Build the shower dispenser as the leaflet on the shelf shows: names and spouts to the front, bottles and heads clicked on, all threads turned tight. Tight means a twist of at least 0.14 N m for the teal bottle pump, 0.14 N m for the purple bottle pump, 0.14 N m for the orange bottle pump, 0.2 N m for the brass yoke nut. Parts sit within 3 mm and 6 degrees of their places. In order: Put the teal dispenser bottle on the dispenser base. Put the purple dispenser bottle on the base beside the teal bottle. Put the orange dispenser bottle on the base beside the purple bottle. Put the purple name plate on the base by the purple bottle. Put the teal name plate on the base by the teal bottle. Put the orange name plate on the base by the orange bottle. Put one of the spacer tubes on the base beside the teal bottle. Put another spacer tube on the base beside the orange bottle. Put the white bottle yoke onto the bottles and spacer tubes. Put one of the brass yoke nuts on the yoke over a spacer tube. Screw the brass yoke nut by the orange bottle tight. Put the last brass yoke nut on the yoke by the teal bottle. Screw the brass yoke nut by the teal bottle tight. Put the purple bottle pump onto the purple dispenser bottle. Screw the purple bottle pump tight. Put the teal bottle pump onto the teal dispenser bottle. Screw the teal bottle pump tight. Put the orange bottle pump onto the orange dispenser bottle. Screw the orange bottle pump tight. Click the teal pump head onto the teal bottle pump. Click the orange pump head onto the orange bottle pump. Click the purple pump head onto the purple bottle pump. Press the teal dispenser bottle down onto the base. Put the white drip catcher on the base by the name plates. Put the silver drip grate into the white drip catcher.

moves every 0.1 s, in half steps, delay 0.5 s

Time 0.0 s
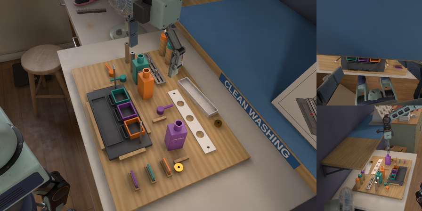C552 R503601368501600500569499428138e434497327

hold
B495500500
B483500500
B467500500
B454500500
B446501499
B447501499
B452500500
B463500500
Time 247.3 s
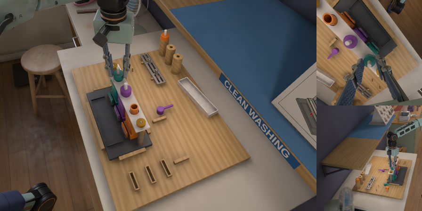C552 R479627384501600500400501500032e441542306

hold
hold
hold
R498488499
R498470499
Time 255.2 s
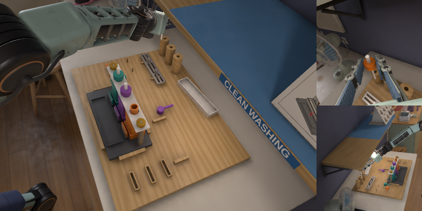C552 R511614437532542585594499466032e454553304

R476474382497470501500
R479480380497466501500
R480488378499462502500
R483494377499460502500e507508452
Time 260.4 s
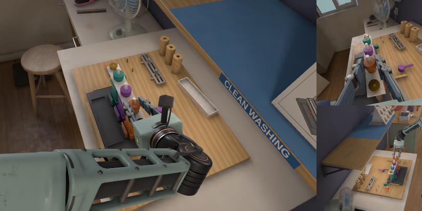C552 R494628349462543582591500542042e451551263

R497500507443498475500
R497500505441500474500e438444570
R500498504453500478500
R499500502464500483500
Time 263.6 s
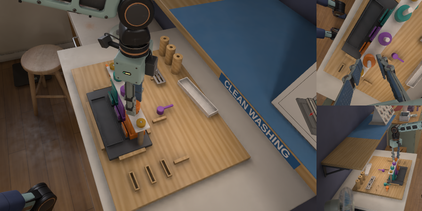C552 R493626352500600500495500600042e409540332

R500500500500382500500e501500498
R500500500500382500500e502498496
R500500500500382500500e501500498
R500500500500382500500e499502502
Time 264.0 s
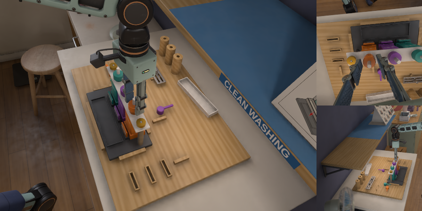C552 R493626351500600499420501560042e408540333

R500500500500382500500e501500498
R500500500500384500500e502498496
R500500500500382500500
R499502502500388500500
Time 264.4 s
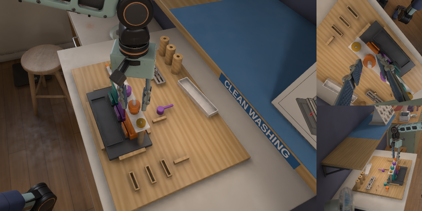C552 R493626351501600500403500476042e408540332

R501500498500410500500
R501500498498434499500
R499500502498448499500e510490478
R498500504499458502500e521484461
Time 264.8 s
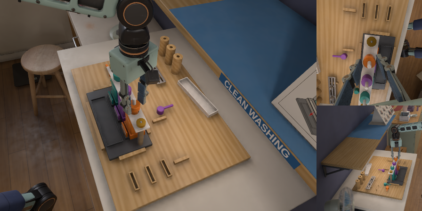C552 R493626351501600500447500415042e409539330

R498498504500476500500
R499498502500492500500
hold
hold
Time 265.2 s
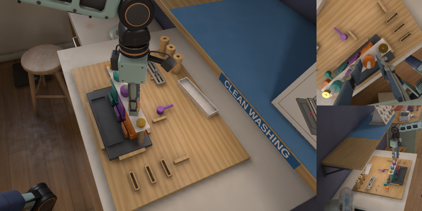C552 R493627352501600499508499400042e411536325

hold
R500500500500506500484
R500500500500518500500
R500500500500540500500
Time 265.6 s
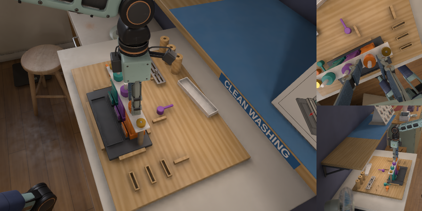C552 R492626352501600499523499403042e413535321

R499500502503566499500
R500500500501584498500
R500500500500592500492
R501500503500594500500
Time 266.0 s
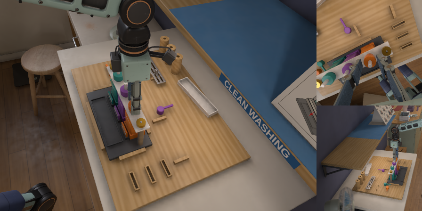C552 R493626352500600499517499401033e413535322

R499500502500594500500
R500500500500592500500
R500500500501590498500
R500500500501592498500
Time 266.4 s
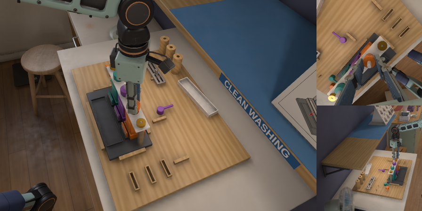C552 R493626352501600499469499405033e412536325

R500498500500592500500
R502498501502592501500
R500498500501592498500
R500498500501592498500
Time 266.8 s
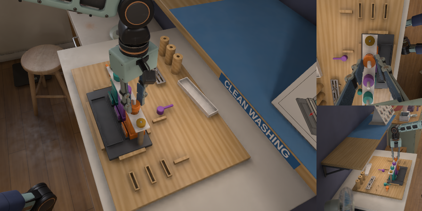C552 R493626352501600499410500456033e409538329

R500498500500592500500
R500498500500594500500
R500498500500594500500
R500498500500592500500
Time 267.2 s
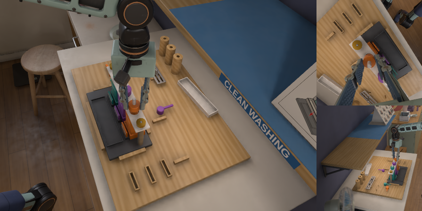C552 R493627352500600500401500514033e407541335

R500498500501592498500
R500498500503592499500
R500498500503592499500
R500498500500592500500
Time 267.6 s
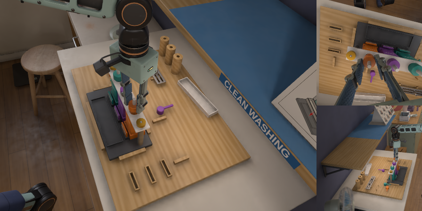C552 R493627352501600500434501575033e406545341

R500496500500594500500
R500496500500592500500
R500496500501590498500
R500496500501592498500
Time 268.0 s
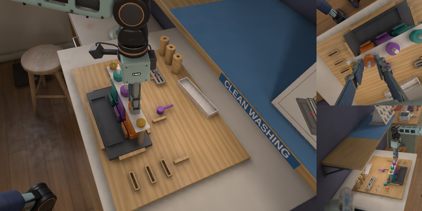C552 R493627352501600500496500600033e404551347

R500496500501592498500
R500496500501592498500
R501496498501592498500
R501496498501592498500
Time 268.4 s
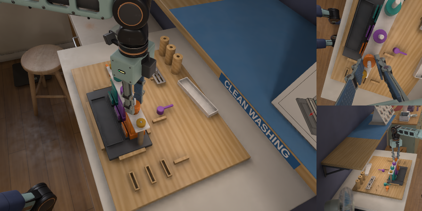C552 R492627352501600499568500573033e404558354

R499496497501592498500
R498496499500592500500
R498496499500592500500
R498496499500592500500
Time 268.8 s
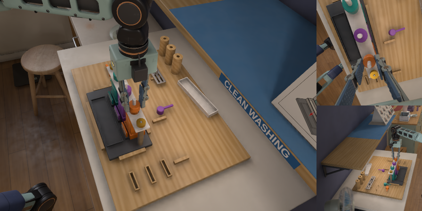C552 R492627352500600499599500512033e404565359

R498496499500592500500
R498496499500590500500
R500496500500584500500
R500496500500572500500
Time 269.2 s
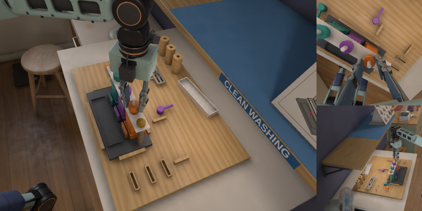C552 R492627352500600499589500454033e406571362

R500496500500544500500
R498496499500516500500
hold
hold
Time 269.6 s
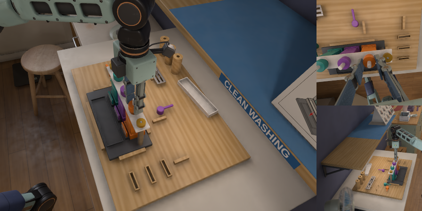C552 R492627352500600499540499408033e407576365

R499496497500482500510
R499496497501458498509
R499496497501426498500e495480491
R500500500500400500500
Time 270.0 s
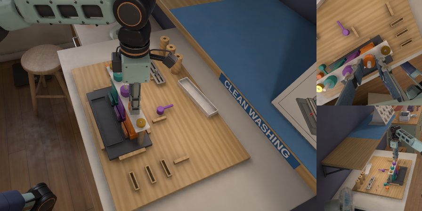C552 R492627352499600499514499401033e408578365

R502500501500388500500
R500498500500386500500
R498500499500386500500
R499500502498386499500
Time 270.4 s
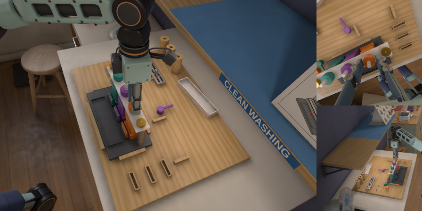C552 R492626351500600500544500410042e407575364

R500500500498384499500
R500500500500386500500e496466476
R501500498500386500500
R500498500500384500500
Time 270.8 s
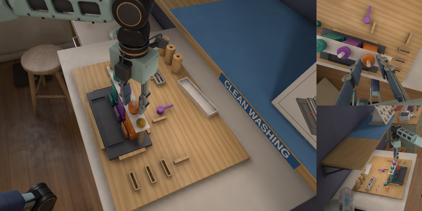C552 R493626351500600500593500463042e405566359

R500498500500384500500
R500500500501386498500
R500500500501386498500
R500500500500386500500
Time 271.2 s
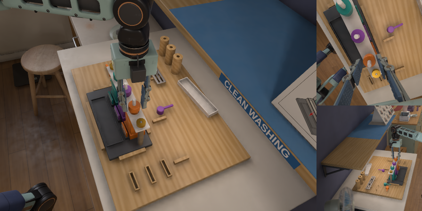C552 R493627351500600499583501556042e405558354

R500500500500386500500
R500498500500386500500
R498498499500386500500
R500500500500388500500
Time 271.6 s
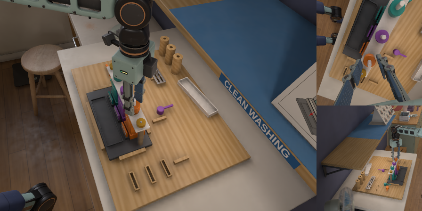C552 R492627351500600500510500599042e405549346

R500500500500386500500e509480467
R502498501500386500500e506490483
R500500500500386500500e503496495
R500500500502384501500e500496496
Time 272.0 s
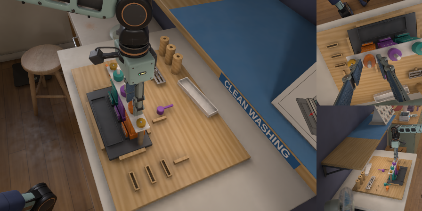C552 R493626351500600499431501573042e407543337

R500500500502384501500e501498498
R500500500500386500500e500500500
R499502502500386500500e501496494
R499500502500388500500
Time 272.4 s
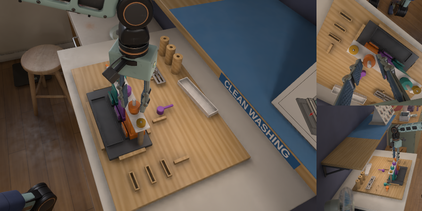C552 R493626351500600499400500506042e408540332

R501500498500386500500
R501500498500390500500
R500500500500410500500e515486463
R498500504500446500500e518486458
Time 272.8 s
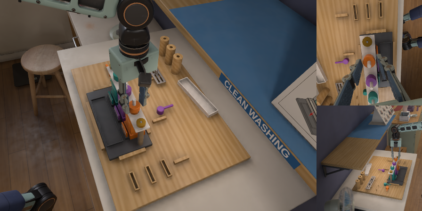C552 R493626351500600500431500428042e409539331

R498498504500478500500
hold
R499500502500500500500
hold
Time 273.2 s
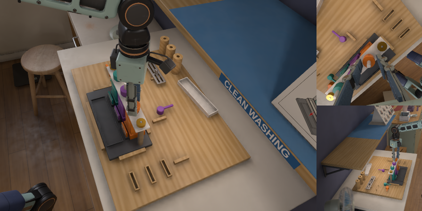C552 R493627352500600499513499401042e412536324

R501500498
hold
R500500500500500500484
R500500500500508500500
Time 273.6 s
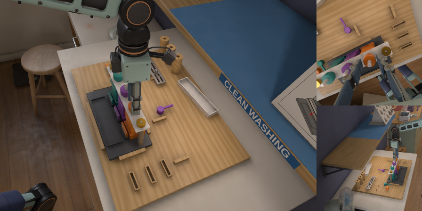C552 R492626352500600499523499403042e413535321

R500500500500522500500
R499500502500546500500
R499500502500572500500
R499500502500586500492
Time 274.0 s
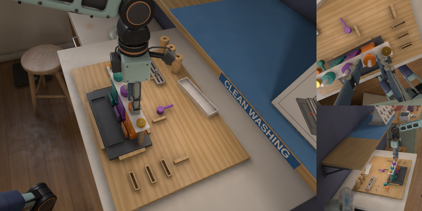C552 R493626352500600500523499403041e413535321

R499500502500590500500
R500500500500592500500
R500500500500592500500
R500500500500594500500
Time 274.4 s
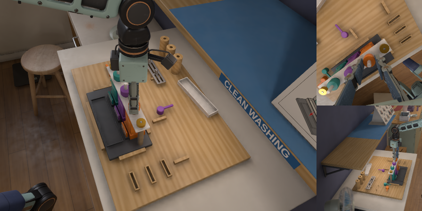C552 R493626352500600499481500402033e412535322

R500500500500592500500
R500498500500592500500
R500498500500594500500
R500498500501592498500
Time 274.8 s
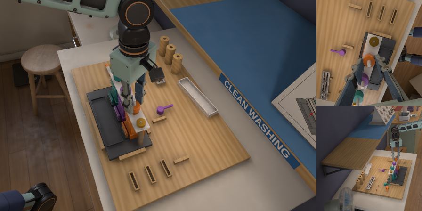C552 R493626352500600499423500436033e411537326

R500498500501592498500
R500498500500592500500
R500498500500592500500
R500498500500592500500
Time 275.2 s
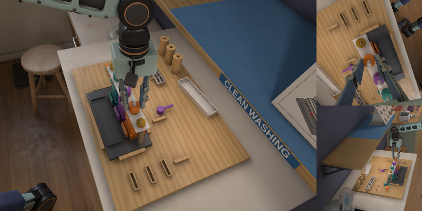C552 R493627352500600500400500501033e409540332

R500498500500592500500
R500498500500592500500
R500498500501592498500
R500498500501592498500
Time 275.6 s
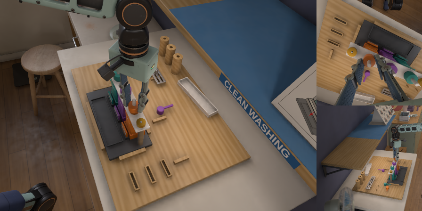C552 R493627352501600500424500565033e407543337

R500498500502592501500
R500498500502592501500
R500498500501592498500
R500498500501590498500
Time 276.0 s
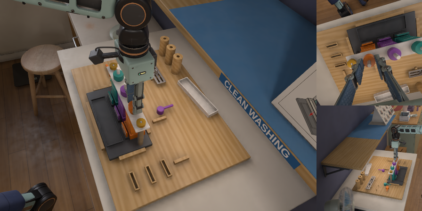C552 R493627352501600500483500599033e405548344

R500498500501592498500
R502498501500592500500
R500498500501592498500
R500496500501592498500
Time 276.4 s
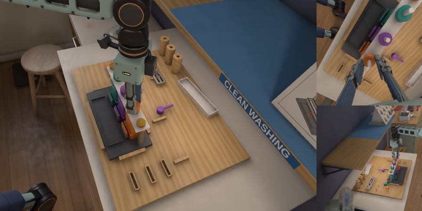C552 R493627352501600499550500587033e404554350

R500496500501592498500
R500496500500592500500
R501496498500592500500
R501496498500592500500
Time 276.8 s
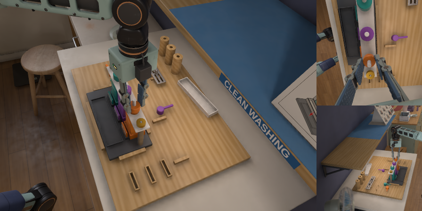C552 R492627352501600499594499534033e404561356

R501496498500592500500
R498496499500590500500
R498496499501592498500
R498496499501592498500
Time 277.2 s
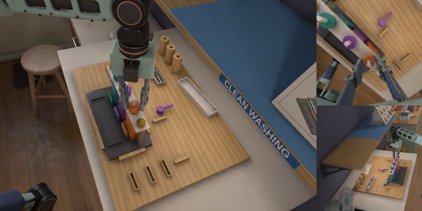C552 R492627352500600498597500475033e405568360

R501496498500582500500
R501496498500566500500
R501496498500536500500
R500496500500514500500
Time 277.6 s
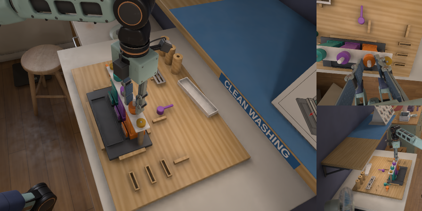C552 R492627352500600499551499414033e407574363

hold
hold
R499496497501480498510
R499496497501456498509
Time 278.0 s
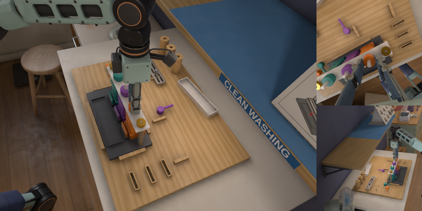C552 R492627352499600499515499401033e408577365

R499498497500424500500
R500502500500400500500e493472488
R500502500500388500500
R499502502500386500500
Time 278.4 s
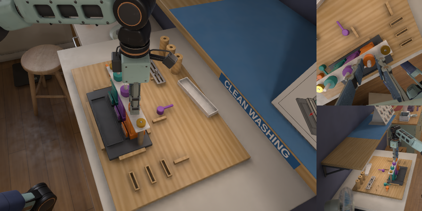C552 R492626352500600499523499403039e408577365

R499500502500384500500
R500500500500386500500
R500500500498386499500
R500500500498386499500e493466477
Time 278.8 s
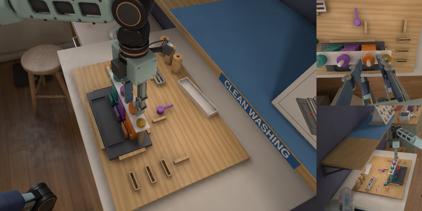C552 R492627351500600500583500445042e406571362

R498498499500386500500
R501498498500386500500
R501500498500386500500
R500500500500386500500
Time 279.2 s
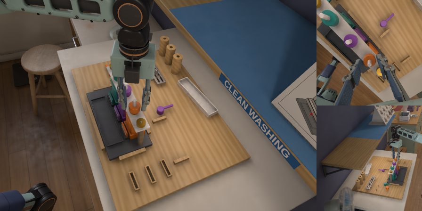C552 R493627351500600499598500518042e405562356

R500500500500384500500
R500498500500384500500
R500500500500386500500
R500500500500386500500
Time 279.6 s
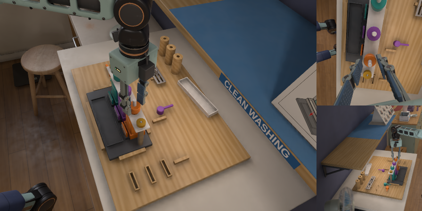C552 R493627351500600499551501586042e405553349

R500500500500386500500
R500498500500386500500e508478464
R500498500500386500500
R500500500502384501500e504488482
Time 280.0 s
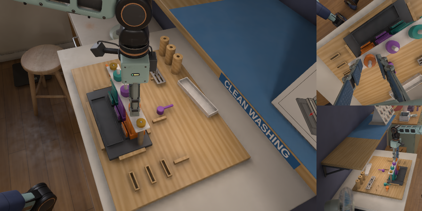C552 R493627351500600499457501591042e406545341

R500500500502386501500e501498498
R499502502500386500500e500500500
R500500500498384499500e498500499
R501498498500384500500e500500500
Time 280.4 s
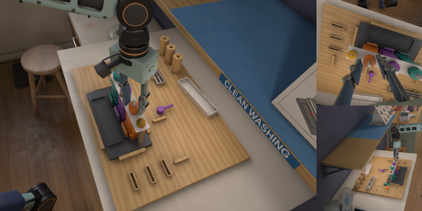C552 R493627351500600499404501526042e408540333

R499500502500384500500
R500500500500386500500
R501500498500386500500e513486473
R500500500500388500500
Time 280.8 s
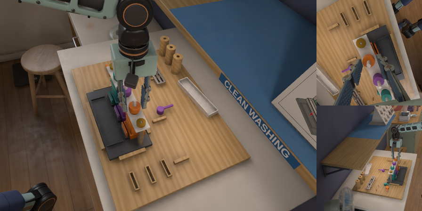C552 R493627351501600499417500444042e408540332

R499500502499408502500e521482455
R499500502500448500500e521484455
R503498499500484500500
hold
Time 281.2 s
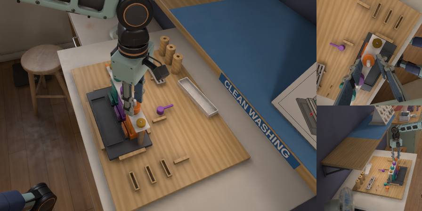C552 R493627351501600500479500402042e410537328

hold
hold
R500500500500502500484
R499500502500514500500
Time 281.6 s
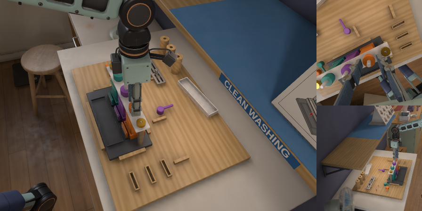C552 R493627352500600499523499403042e413535321

R500500500501530498500
R500500500501556498500
R500500500500580500500
R500500500500592500492
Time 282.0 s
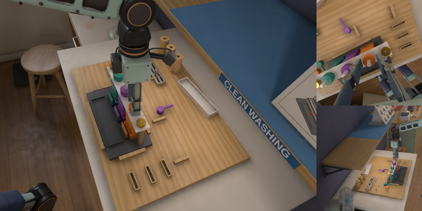C552 R493627352500600499521499402037e414535321

R500500500500594500500
R501500498500594500500
R501500498500594500500
R498500499500592500500
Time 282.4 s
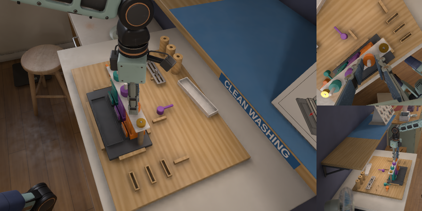C552 R493627352501600499474500404033e412535323

R498500499500594500500
R498500499500594500500
R500500500500592500500
R500500500498594499500
